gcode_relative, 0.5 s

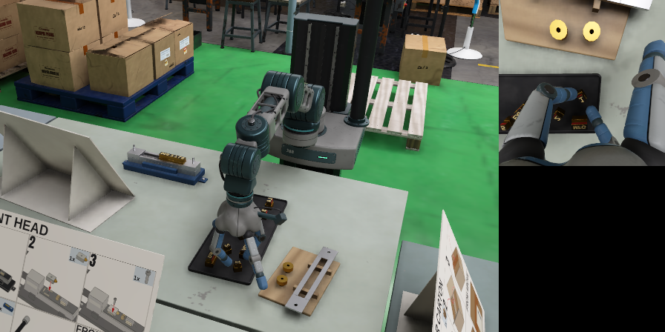R 745 3 897, 0 0 -100, 71 -70 0, 30, tips 0 -24 157, 124 0 138, 0 24 157, -124 0 138. Base. Camera 1657 306 1703, -83 -26 -50, -32 95 4

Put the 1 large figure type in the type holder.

G91 G1 X0.4 Y0.4 Z-13.9 A-0.2 B0.1 C-0.2 S29.9
